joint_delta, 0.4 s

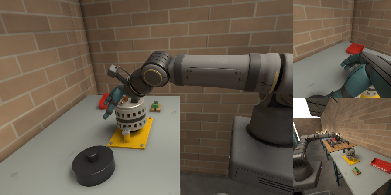R joints 77 -65 86 99 47 38 79, 523 285 173, 54 41 -73, 61 -79 0, 72, tips 13 -3 104, 18 81 105, 4 82 105. Torso joints 457. Camera 203 611 390, 45 -80 -39, -88 -46 -7

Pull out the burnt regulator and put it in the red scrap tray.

R476487397597440576546501t500500500i500500500m500500500
